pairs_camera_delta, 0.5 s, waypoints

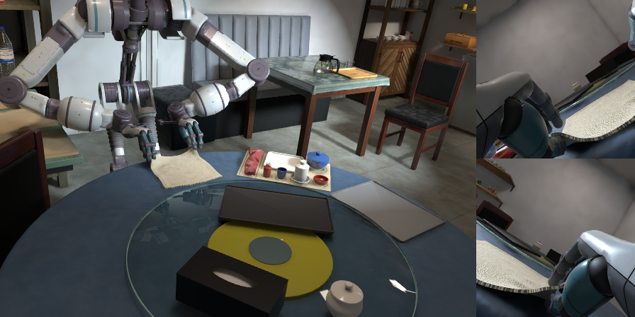R -361 -6 1688, 36 92 -19, 48 -35 -80, 13, tips 22 41 153, 30 75 154, 6 75 154. L -191 -50 1809, 30 93 -23, -43 35 83, 16, tips 21 -40 153, 30 -76 155, 6 -76 154. Base. Camera 794, 9 -90 -43

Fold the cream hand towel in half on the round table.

R: position x=-3 y=-3 z=-1 grip=+23 thumb thumb_x=-1 thumb_y=-11 thumb_z=+0 index index_x=+0 index_y=+11 index_z=+0 middle middle_x=+0 middle_y=+12 middle_z=+0 | L: position x=+2 y=-4 z=+1 rotation rx=+0.2 ry=-0.2 rz=+0.4 grip=+21 thumb thumb_x=+0 thumb_y=+11 thumb_z=+0 index index_x=+0 index_y=-10 index_z=+0 middle middle_x=+0 middle_y=-10 middle_z=+0 | base forward=+0 left=+0 turn_left=+0.0
